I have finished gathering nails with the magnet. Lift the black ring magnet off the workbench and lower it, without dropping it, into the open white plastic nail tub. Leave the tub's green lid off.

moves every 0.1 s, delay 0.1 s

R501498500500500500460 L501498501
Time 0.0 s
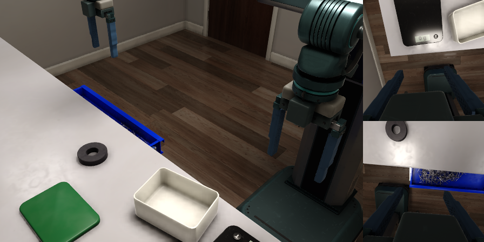C536 R448606474501600500429501571080e471543484 L550606361500600500430500571080e568543379

R500498497499500502500 L502498501499500501500
R499498491496500504500 L503498503497500503500
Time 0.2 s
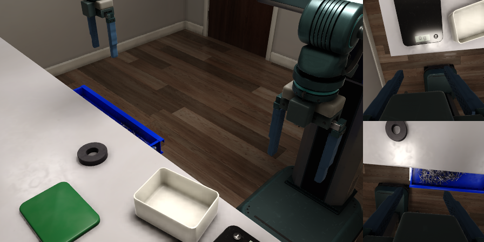C536 R448606474500600499429500571080e471543484 L550606362500600500430500571080e568543379

R497497483494501507500 L505498505494500506500
R495495476491502510500 L507496507492499508500
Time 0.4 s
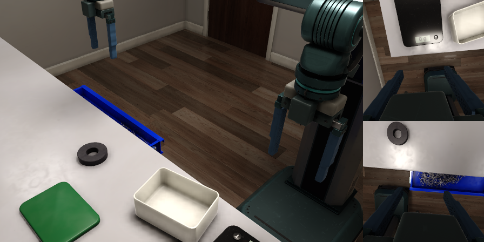C536 R448606472497600496430501571073e472543484 L550606362497600497430500571080e569543381

R493493469489502512500 L509495509491499509500
R493490465487502514500 L510493509489499510500
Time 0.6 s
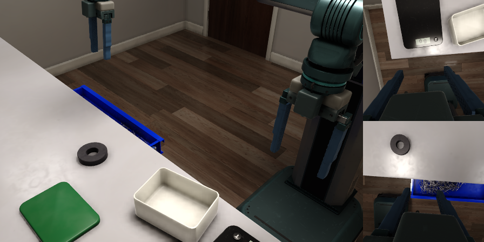C536 R446605466490599490431500572044e475543483 L552605363491599491429500571080e574543385

R492487463487502515500 L510491510488499511500
R492484463487502515500 L510489510488499512500
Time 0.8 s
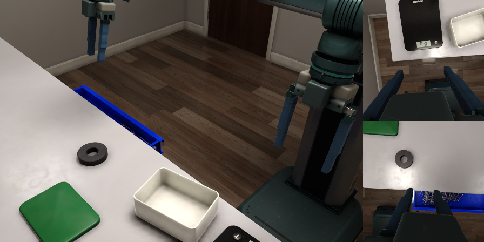C536 R444604458480596481432500573040e478543481 L554604365484597483429501570080e580543392

R492480463487501515500 L510487510489500512500
R492477463486501515500 L510485510489500512500
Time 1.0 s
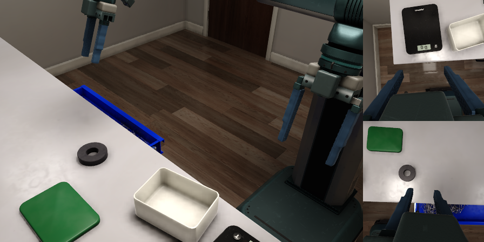C536 R443601451469591473433499574040e483543479 L556602367476594475428500570080e587543399

R493476466487502515500 L509484509489499511500
R494476469488502513500 L509484509489499510500
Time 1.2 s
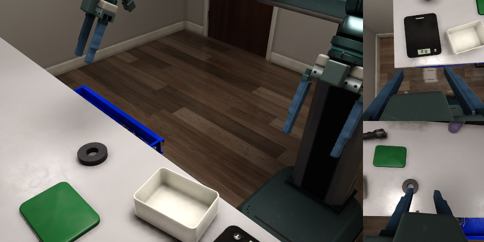C536 R441596443460584465434500575040e487543478 L557599369469589468428500570080e593543406

R495479474490501511500 L507486507491499508500
R496483481492501508500 L506488506494500506500
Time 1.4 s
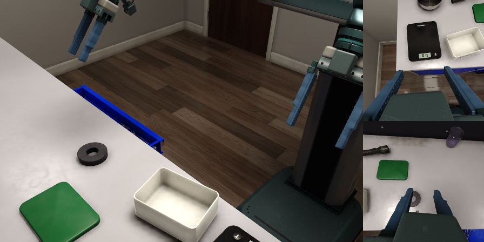C536 R439592437452577459435500576040e490543475 L559596371463584461428500569080e599543412

R497488489495501505500 L503492504496500504500
hold
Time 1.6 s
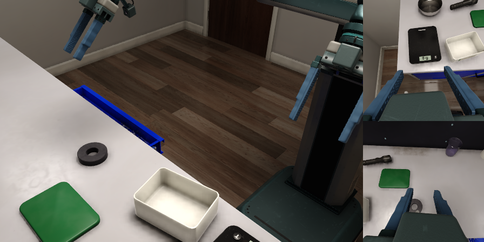C536 R438589433448573456435500576040e492543474 L560594372460581458428500569080e602543416

R501497500 L501498501
hold
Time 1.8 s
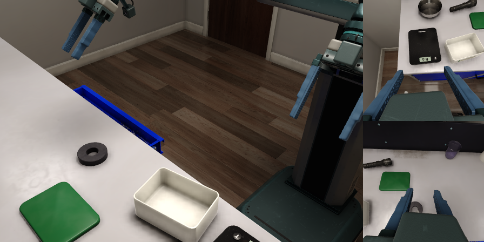C536 R438588432447572455436500576040e492543473 L560594372459581457427500569080e603543417

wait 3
R502498502 L502498501
hold
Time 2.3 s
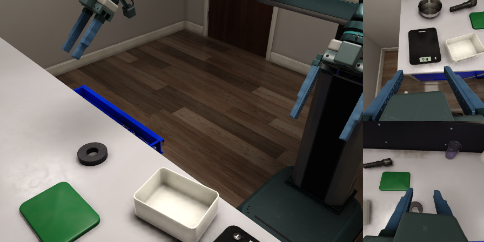C536 R438588432447572455436500576040e493543473 L560594372459581457427500569080e603543417

hold
hold
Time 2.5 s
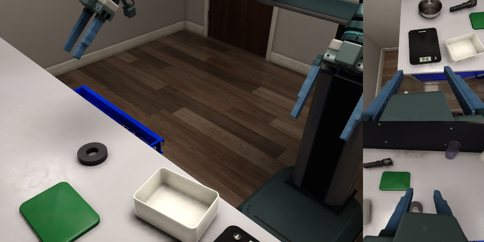C536 R438588433447572455436500576040e493543474 L560594372459581457427500569080e603543417

L501499501
R501500501 L501501501
R502504501e501506500 L501505501e500506500
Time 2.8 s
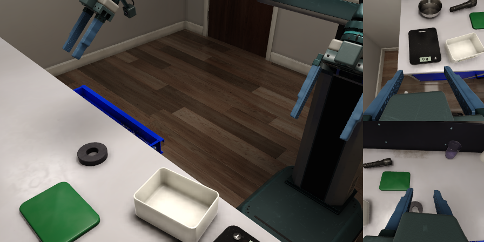C536 R438588433447572455436500576040e493543474 L560594372459581457427500569080e603543417

R501510501e501511500 L501510501e500511500
R501515500e500516499 L501515501e500516501
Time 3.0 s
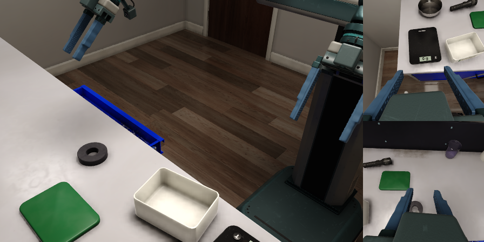C536 R439590433447572455436500576040e493544474 L560595372460581457427500569080e603544417

R501519500e500520499 L501519501e500520500
R501523501e500522499 L501523501e499522499
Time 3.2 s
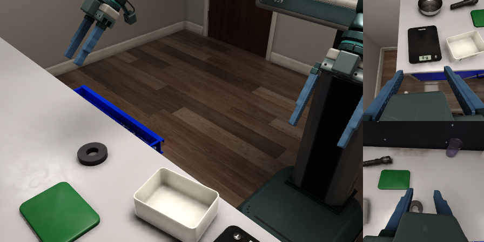C536 R438594432447572455436500576040e493547474 L560599372459581457427500569080e603547417

R501527501e498523498 L501527501e497523497
R501528501500500501500e498523498 L501528500e497523497
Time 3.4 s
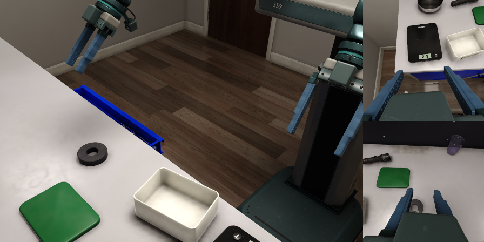C536 R438599433447572455436500576040e493552473 L560604372460581458427500569080e603552417

R501527501e499523498 L501528500e498523498
R501524501e500523500 L501526501e499523499
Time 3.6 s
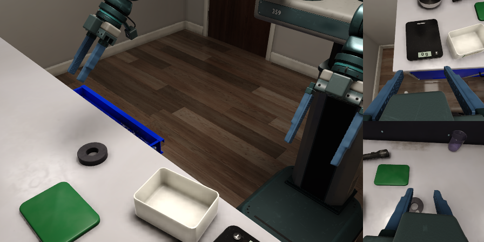C536 R438604433448573456435500576040e492557473 L560610372460582458427500569080e603557416

R501523501e500523500 L501525501e500523500
R501525500e499523500 L501526501e499523500
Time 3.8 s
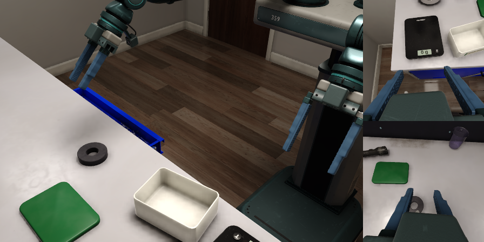C536 R438609433448573456436500576040e492562473 L560615372460582458427500569080e603562416

R501526500e499523499 L501526501e499523499
R501525500e499523499 L501526501e500523500
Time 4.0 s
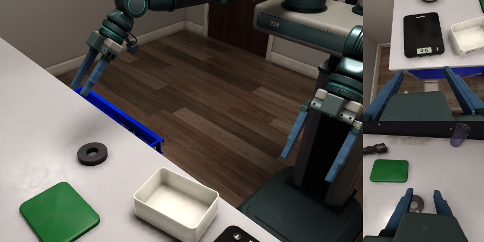C536 R438614433448573456435500576040e492567473 L560620372461582459427500569080e603567416

R502524501e500523500 L501525501e500523500
R502524501e500523500 L501525501e500523500
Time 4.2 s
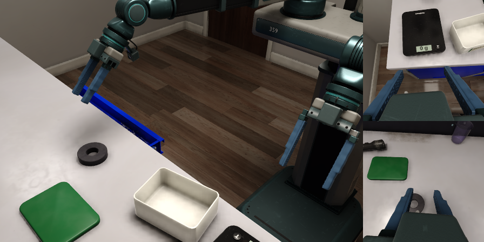C536 R438619433448573456436500576040e492572473 L560625372461582458427500569080e603572416

R501524501e499523500 L501525500e500523499
R500526500e498523499 L501526500e499523499
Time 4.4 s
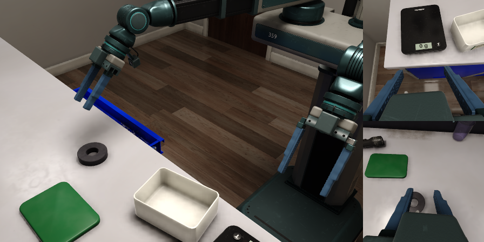C536 R439624433448573456436500576040e493577473 L560630372460582458427500569080e603577416

R500525500e498523500 L501526500e499523499
R501525501e499523500 L501526501e499523500
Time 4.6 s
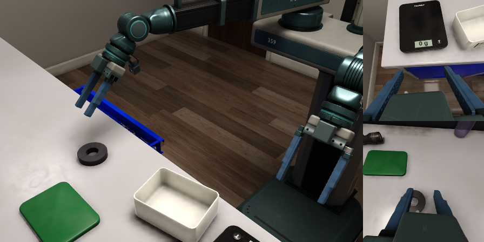C536 R438631432448573456435500576040e492584473 L560636372461582458427500569080e603584416

R502524501e500523501 L501525501e500523500
R501525501e499523500 L501526501e500523500
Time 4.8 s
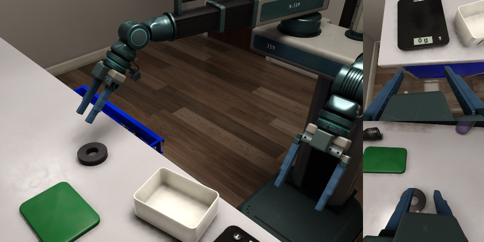C536 R439634433448573456435500576040e492587473 L560640372461582458427500569080e603587416

R501525500e499523500 L501526501e499523499
R501525501e499523500 L501525500e500523500
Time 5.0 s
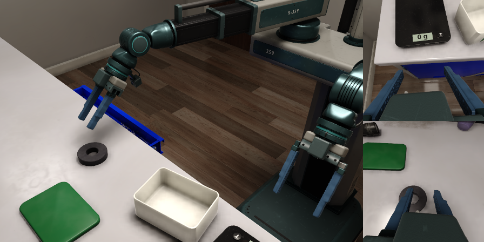C536 R439639433448573456435500576040e492592473 L560645372461582458427500569080e603592416

R501523501e500523501 L501524501e500523501
R501520501e501523501 L501521501e501523502
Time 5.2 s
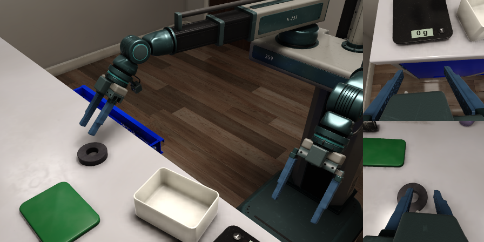C536 R439644433448573456435500576040e492597473 L560650372460582458427500569080e603597416

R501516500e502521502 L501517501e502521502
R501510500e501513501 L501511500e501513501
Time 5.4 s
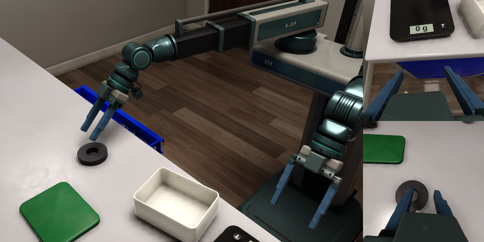C536 R439649433447572455436500576040e493602473 L560654372460581458427500569080e603602417

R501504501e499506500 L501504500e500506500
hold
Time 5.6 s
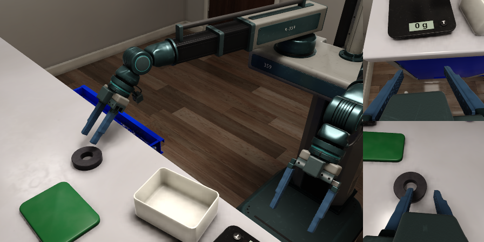C536 R439651433447572455436500576040e493605474 L560656372459581457427500569080e603605417

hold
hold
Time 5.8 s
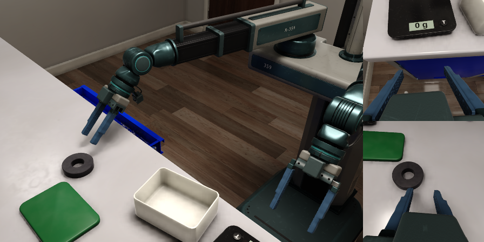C536 R439651433447572455436500576040e493606474 L560656372459581457427500569080e603606417

R499498498
R494498489500499500500
R488499479
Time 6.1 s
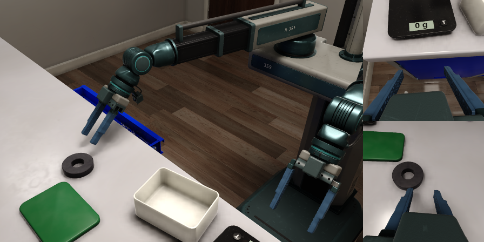C536 R438651432447572455436500576040e493606473 L560656372459581457427500569080e603606417

R484499474500498500500
R484499475500498500500
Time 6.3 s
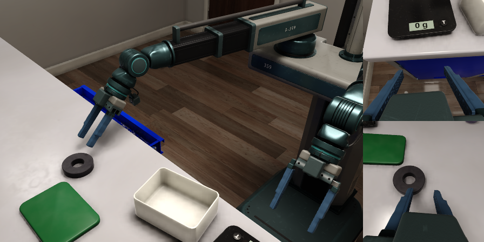C536 R436651428447572455435500576040e490606470 L560656372459581457427500569080e603606417

R490498485
R497498495
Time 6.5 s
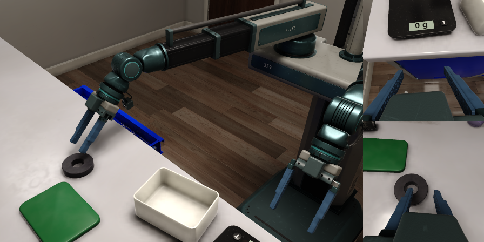C536 R432651423448572454434500575040e486606465 L560656372459581457427500569080e603606417

hold
hold
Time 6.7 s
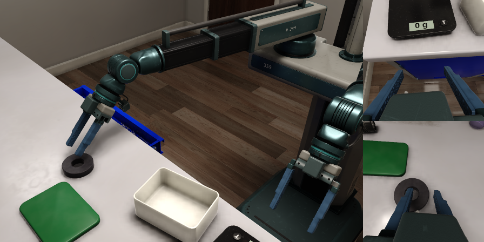C536 R431651421448572454434500575040e485606464 L560656372459581457427500569080e603606417

hold
R500501500501500499500
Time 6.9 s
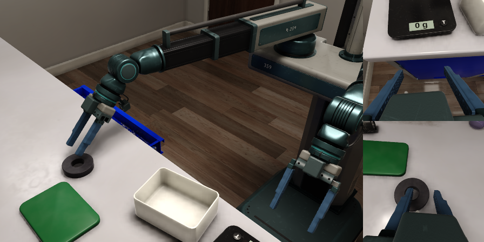C536 R431651421448572454434500575040e485606464 L560656372459581457427500569080e604606417

R500503500502500497500
R500504499502500497500
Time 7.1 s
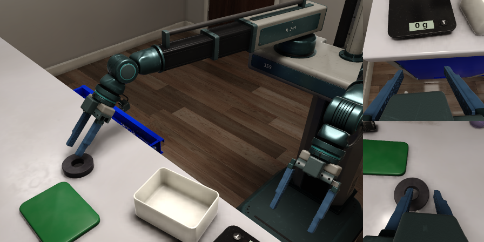C536 R431652421449574455433500575040e484606463 L560656372459581457427500569080e604606417

R500503500502500497500
R500503500502500497500
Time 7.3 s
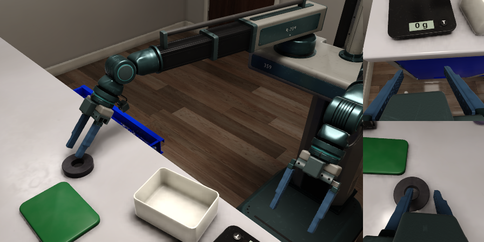C536 R431653421451575456434500575040e483606462 L560656372459581457427500569080e604606417

R499503500502500497500
R499504499503500497500
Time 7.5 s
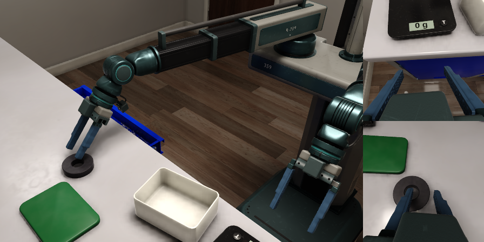C536 R431654421452576457434501575040e482606462 L560656372459581457427500569080e604606417

R500504499503500497500
R500503499503500497500
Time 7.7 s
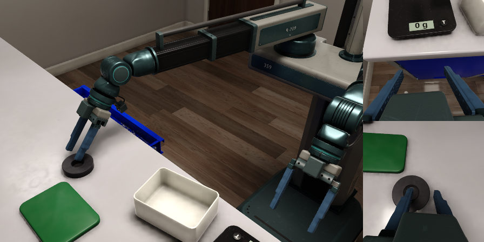C536 R431655421454578458434500575040e481606461 L560656372459581457427500569080e604606417

R500503500503500497500
R499503500503500497500
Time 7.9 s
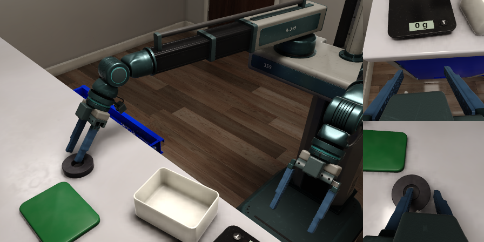C536 R430656420455580460434500575040e479606459 L560656372459581457427500569080e604606417

R499503499502500497500
R499503499502500497500
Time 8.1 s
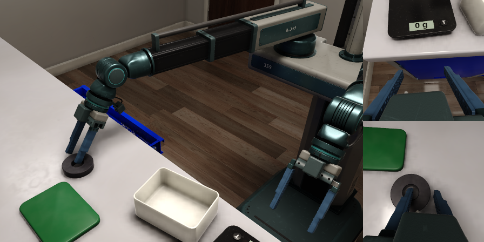C536 R430657420457582462434500575040e478606458 L560656372459581457427500569080e604606417

R500503499503500497500
R500503499503500497500
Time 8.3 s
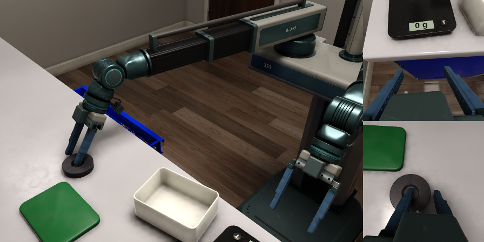C536 R430658420459583463434500575040e477606457 L560656372459581457427500569080e604606417

R500503500503500497500
R500501500
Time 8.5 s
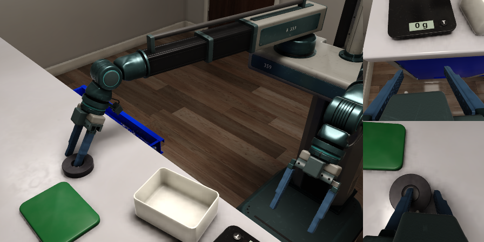C536 R430659420461585465434500575040e475606456 L560656372459581457427500569080e604606417

hold
hold
